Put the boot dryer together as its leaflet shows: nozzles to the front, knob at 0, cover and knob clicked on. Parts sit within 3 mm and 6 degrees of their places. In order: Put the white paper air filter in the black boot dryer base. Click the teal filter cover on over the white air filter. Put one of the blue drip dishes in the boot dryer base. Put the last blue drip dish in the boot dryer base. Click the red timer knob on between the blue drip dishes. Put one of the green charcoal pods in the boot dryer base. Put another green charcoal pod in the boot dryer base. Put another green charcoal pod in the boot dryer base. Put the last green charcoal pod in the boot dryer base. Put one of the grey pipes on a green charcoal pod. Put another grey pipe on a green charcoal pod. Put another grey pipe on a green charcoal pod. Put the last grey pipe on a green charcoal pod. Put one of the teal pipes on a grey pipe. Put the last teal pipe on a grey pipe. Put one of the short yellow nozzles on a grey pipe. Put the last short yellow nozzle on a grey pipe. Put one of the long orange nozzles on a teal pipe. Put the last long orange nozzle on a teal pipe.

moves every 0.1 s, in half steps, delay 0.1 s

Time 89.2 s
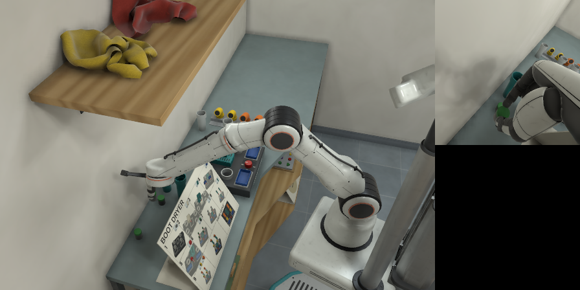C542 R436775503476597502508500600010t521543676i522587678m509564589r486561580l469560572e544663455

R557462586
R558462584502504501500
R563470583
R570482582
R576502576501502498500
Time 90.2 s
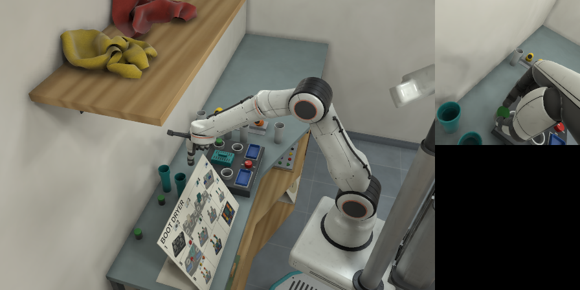C542 R473776543476597503513500599010t521543676i522587678m509564589r486561580l469560572e562653469

R558550531501504498500
R543538520
R526522511
R514508503
hold
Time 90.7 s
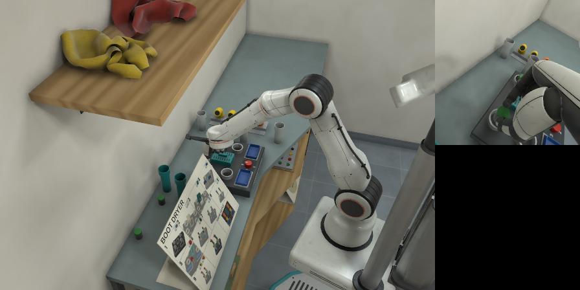C542 R485786549477597503514500599010t521543676i522587678m509564589r486561580l469560572e563654473

hold
hold
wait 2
R500498500
hold
R501500498
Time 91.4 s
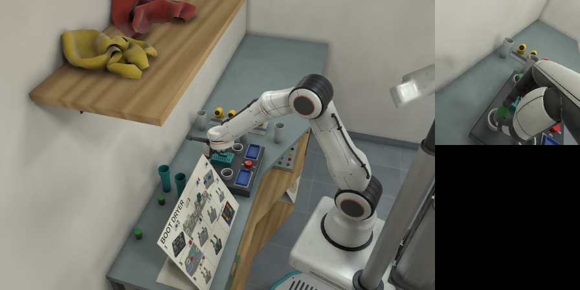C542 R485786549477597503515500599010t521543676i522587678m509564589r486561580l469560572e562654473

hold
hold
R503506506499500502500
R505514512
R504518509497500501500
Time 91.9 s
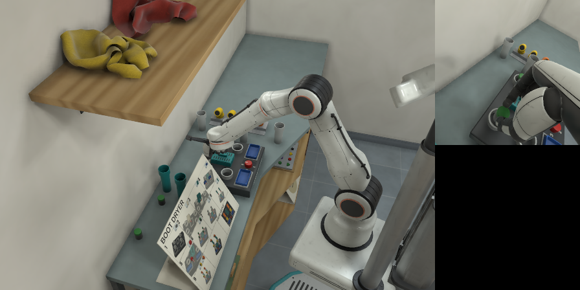C542 R485788550477597503515500599010t521543676i522587678m509564589r486561580l469560572e562655474

R502514505
R504516502499500502500
R504520500
R503522499
R500520500
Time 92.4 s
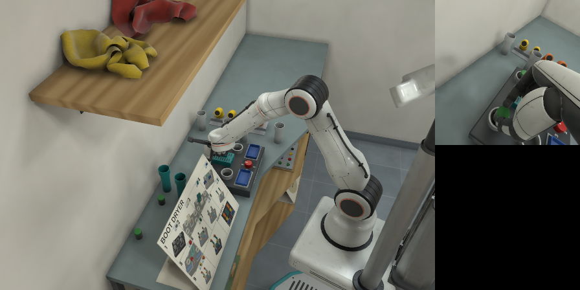C542 R486793551476597502514502599010t521543676i522587678m509564589r486561580l469560572e559657476

R501514498
R503504499
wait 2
Rt501510498i501492498
R503500499t500501500i500500501
Rt500499500i500501500
Rt500499500i500501500
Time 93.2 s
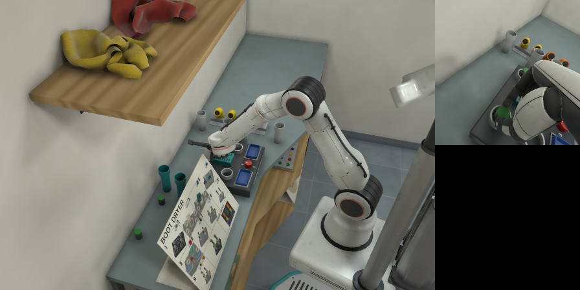C542 R485795551476597502514502599013t522542677i522589679m509564589r486561580l469560572e558658477

Rt500498500i500502499
Rt500498500i500502500
Rt500495500i499506500m500499506r500499502l501497503
Rt500497500i499505500r500497509l500498504
Rt500499500m500499510l501497508
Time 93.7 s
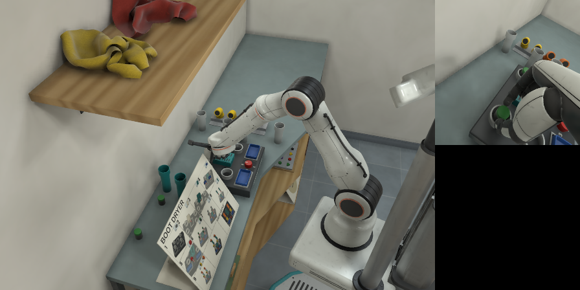C542 R485796551476597502515502599020t521537677i521595678m509563594r486559584l469557575e558658477

Rm499500506r500499504l501499505
R499488497t500499500i500501500m499501505r500500503
R494470495i500501500m500500503r500500503l500500502
R476452485500498500500m500500503l500500502
R452440471499496497500t500499500m500500503r500500503l500500502
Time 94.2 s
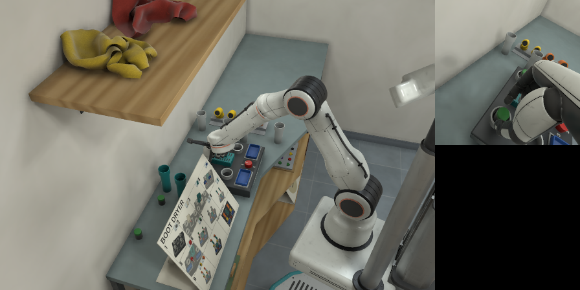C542 R483790550476597502514502599022t521537677i521597678m509562602r486558591l469556582e560656475

R433434456m500500503r500500503l501500502
R426438448499496497500m500500503l501500502
R421442443499494497500
R420452438499494497500l500499501
R421470431499494497500t500498500i500502500
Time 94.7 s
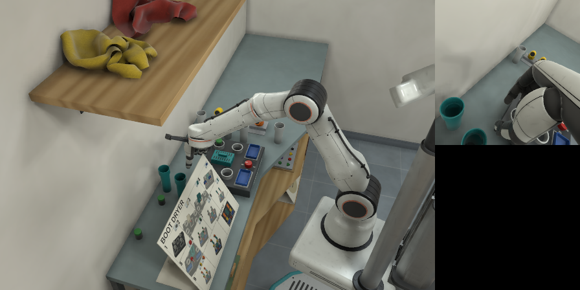C542 R465776538478598501511501599022t521536677i521597678m509562605r486558594l470556584e558655468

R422488425499494497500
R426508421501494498500
R433528417500494500500
R439542418498494499500
R442546418499494497500
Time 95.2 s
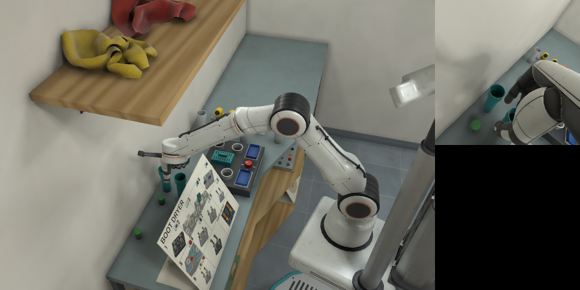C542 R443778515481598501506501600025t521534677i522599678m509562606r486558594l469555585e545663460

R445544415499492497500
R448542414500492500500
R449540412500494500500
R451538411498494499500
R451536413499490497500
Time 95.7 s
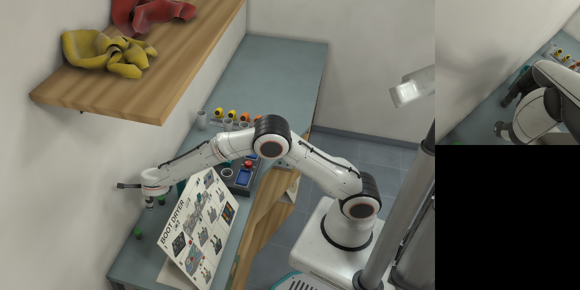C542 R430789493484599500501500600025t521534677i522599678m509562606r486558594l469555585e535673453

R449536417501484494500
R456532432501484494500
R468522454500488496500
R480512474499492497500
hold
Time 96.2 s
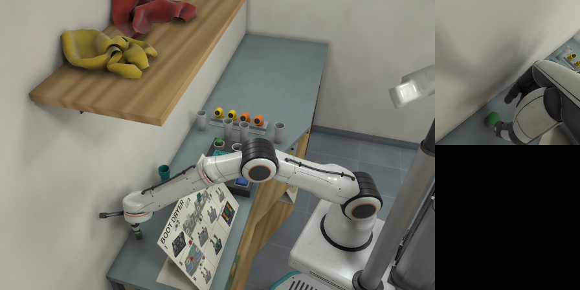C542 R418798475490600500489499599025t521534677i522599678m509562606r486558594l469555585e525688444

hold
R504496502
hold
R502506501
R500524500499498502500
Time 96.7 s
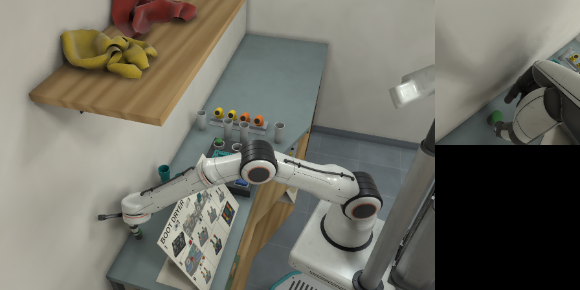C542 R418798475490599499489500599025t521534677i522599678m509562606r486558594l469555585e525688444

R501536498
R503536499
R503526499t500507500i499494500
R502512501t500512500i500488500
R502502501t500512500i501487500
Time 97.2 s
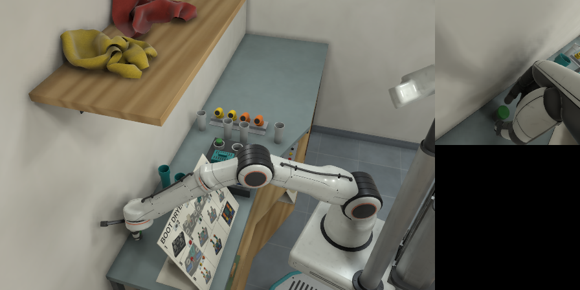C542 R417807474490599499488500599019t521538677i521596678m509562605r486558594l469555585e523692444

Rt501505499i501494499m500500499r500500499l501500499
R504500500t501510497i501490497m500500496r500500496l501501497
Rt501517494i502484494m500499495l501501496
Rt501518494i502483494m500500495r500500496l501501496
Rt501519495i503482495m500500495r500500496l501501496
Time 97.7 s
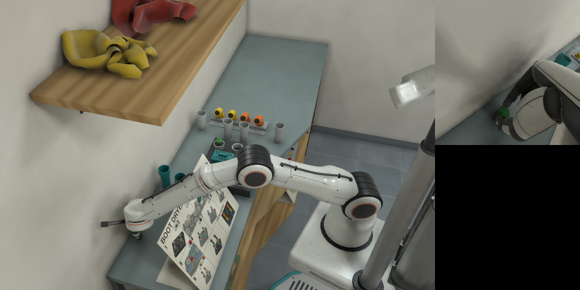C542 R417807474489599499488500599008t521545676i522588678m509562601r486557590l470556580e523692444

Ri503483495m500500496r500500496
R508490506m500500496r500501496l500501497
R514476516i503482494m500500496r500501496l500501497
R525458534m500500496r499501496l500501497
R539444550m500500496r499501496l500501497
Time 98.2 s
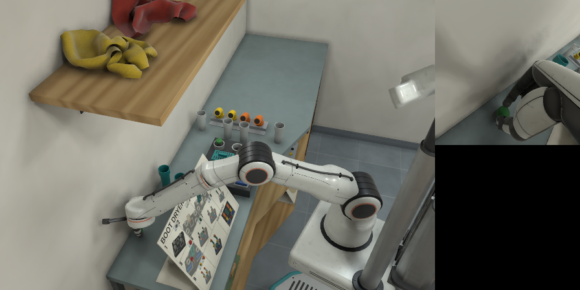C542 R420803478489599499488500599008t521545677i523588678m510562594r486558583l470558575e525687445

R551436563498500499500t502518494m500501496
R556432570r500502498l500501498
R557432573
R555434572
R557434573
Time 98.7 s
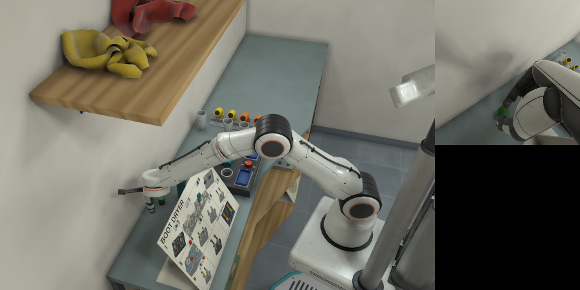C542 R433788494489599498488501599009t521545676i523587678m510563590r486560580l469559572e535672452

R559434574
R558434575
R555436576501502498500
R555442581
R554456582501504498500
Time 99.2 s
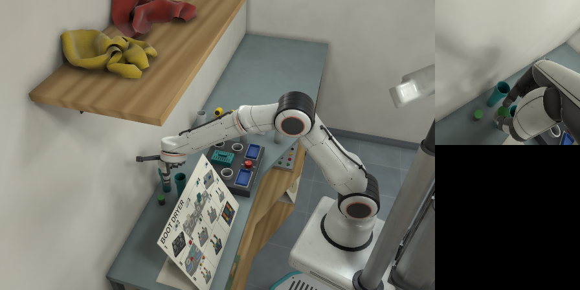C542 R447771514489599498488501599009t521545676i523587678m510563590r486560580l469559572e550659459

R557476586
R563502587502504501500
R572520583t503519495i502483495m500501499r499501499
R580524576502504501500
R587524562
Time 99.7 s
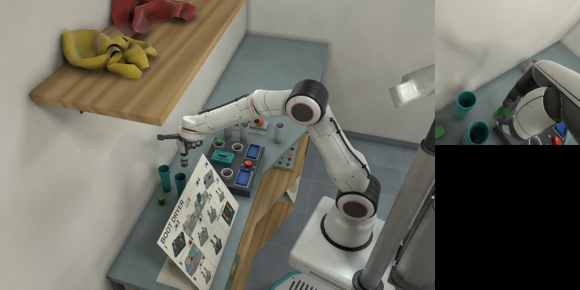C542 R464769537489599498491501600009t521545676i522588678m510564589r486561580l469559572e559654466

R594530545501504498500
R599536527501504498500
R604542513502506501500
R601542501502506501500
R594540493501504498500
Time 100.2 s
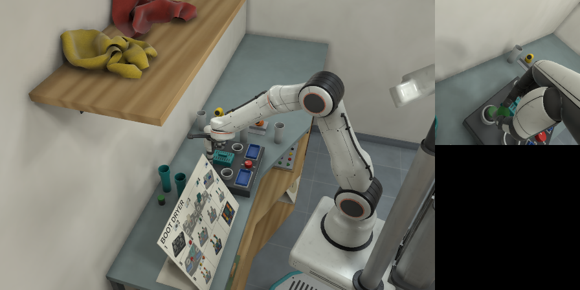C542 R493780546489599499495500600009t522546677i522588678m510564589r485561580l469559572e570649469

R580536490501504498500
R557528489
R536516492
hold
hold
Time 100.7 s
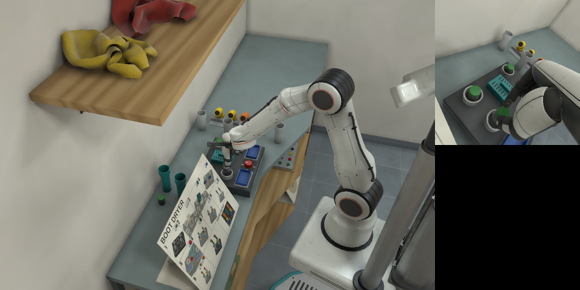C542 R506787544489599500496500600009t522546677i522588678m510564589r485561580l469559572e574647469

R503500499
hold
R503498499
R503502499496502498500
R502512501492502498500
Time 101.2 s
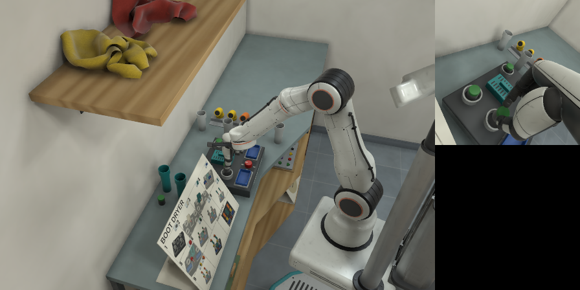C542 R506787544490599499497500600009t522546677i522588678m510564589r485561580l469559572e574647469

R502520501
R502520501496500500500
R504522500
R503524499
R503520499
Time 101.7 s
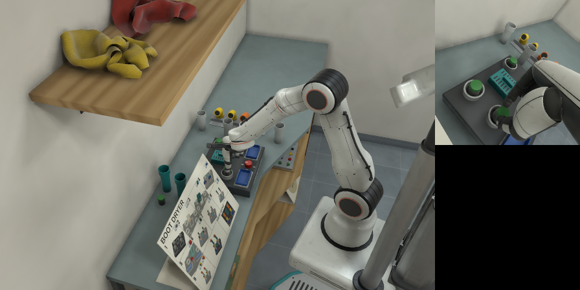C542 R506793544491599495497505600009t522546677i522588678m510564589r485561580l469559572e571649472

R503510499
R503500499502502501500
hold
hold
hold
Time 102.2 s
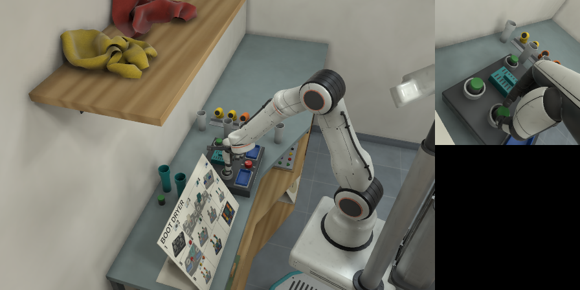C542 R506795544490599495498504600012t521544677i522589678m510564589r485561580l469559572e570650473

Rt501509498i501491498
Rt499500500i500499500
Rt500499500i500501500
Rt500499500i500501500
Rt501499500i500502500
Rt500498500i500503500
Rt500493499i500506499m500498506r500498505l501498504
Rt500494500i500504500m500499506l500498504
Rt500497500m499499510r501496506l501497508
Rr500499507l500499505
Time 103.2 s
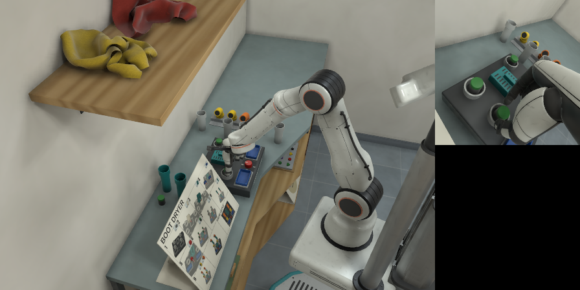C542 R506795544490599495498505600021t522537677i522596678m510563595r486559584l469557576e570650473

R497488501t500499500i500501500m499501505r500499506l501500504
R492470503m500500503r500501505l501500502
R478450504501498498500m500500503r500500503l501500502
R455434508502496496500i499500500m500500503r500500503l500500502
R435424509502496496500m500500503l500500502
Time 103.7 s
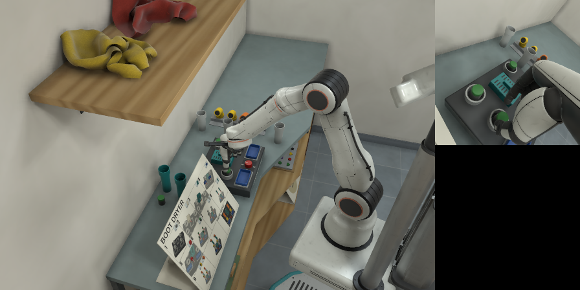C542 R503788545491600496497504600022t521536677i522597678m509562602r486557593l470556582e571649471

R426424504502496496500
R419432496502496496500l501499501
R409442489503496495500m500500501
R403460479504492493500t500497500i500502500
R400480466507490490500
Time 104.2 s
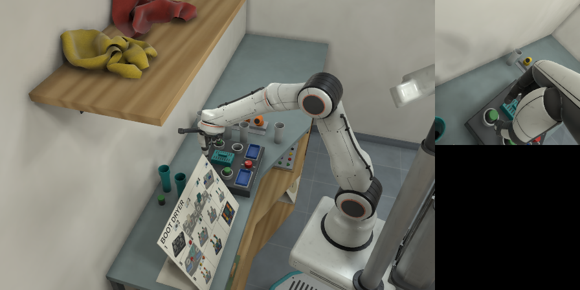C542 R480770544496600498494502600022t521536677i521598679m509562605r486557594l470555584e567650468

R401500455507490490500t500498500
R404514450507488490500
R408522447508488489500
R408520443510488489500
R410514439509488491500
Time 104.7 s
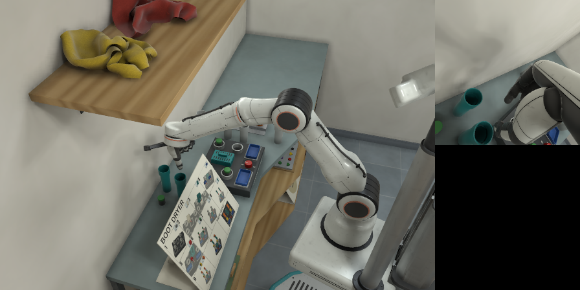C542 R452772531508599506483495598026t521534677i522599679m509562605r486557594l470555584e545664465

R414504435507488490500
R429522442506490492500
R453560455505492494500
R480592474505492496500
R494598486504494497500
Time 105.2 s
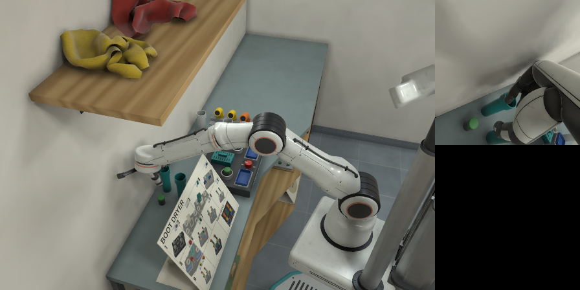C542 R436784517516598513474491596026t521534677i522599679m509562605r486557594l470555584e531680460

R503582495
R505558498502498501500
R505534498
R504514500
hold
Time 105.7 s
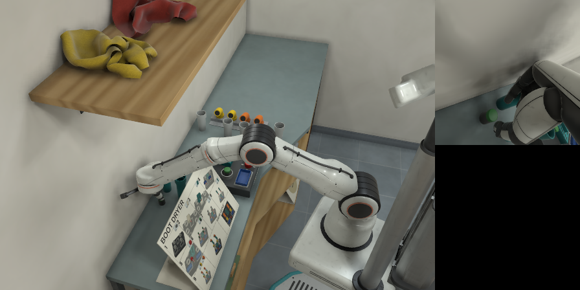C542 R436799516517597515472490595026t521534677i522599679m509562605r486557594l470555584e527686459

hold
hold
hold
R500510500
R500522500501498503500
R503530499
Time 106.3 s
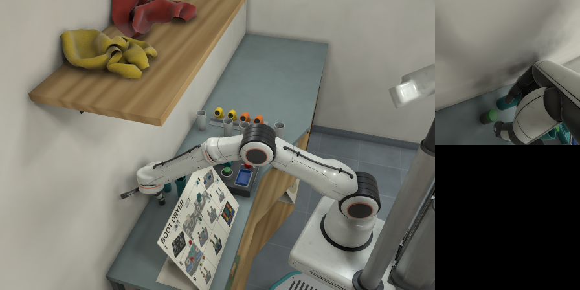C542 R435800517517597515472490595026t521534677i522599679m509562605r486557594l470555584e526687460

R503530499
R502528501
R502522501t500504500i500495500
R502512501t500509500i500490500
R502504501t500512500i500487500
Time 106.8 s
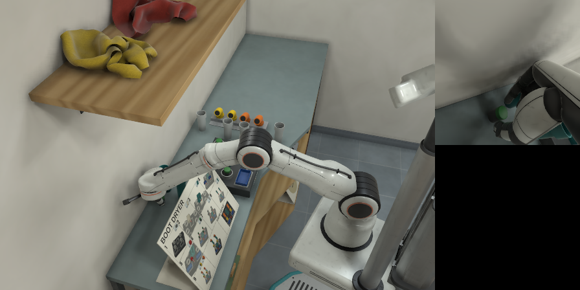C542 R435808517516597516471489595022t521536677i522597679m509562605r486557594l470555584e524691460

Rt500510500i500492499
R503500499t500499500
Rt501505498i502491497m500500499r500500498l500500499
Rt501513496i502484496m500499495r500500496l501500496
Rt502519494i503481494r500500496
